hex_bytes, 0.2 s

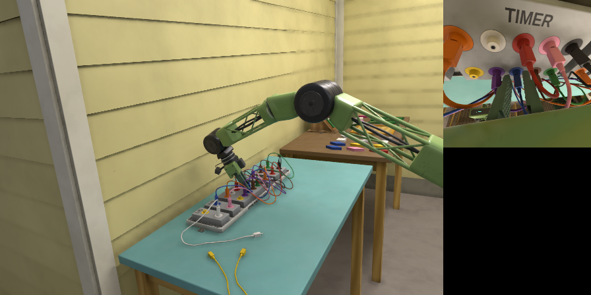R 69 527 1270, 47 88 -9, 19 0 98, 22. Base. Camera 1400, -2 26 97, 100 8 0

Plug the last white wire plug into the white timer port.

7CE8047017DF84C7F9CA7800800800
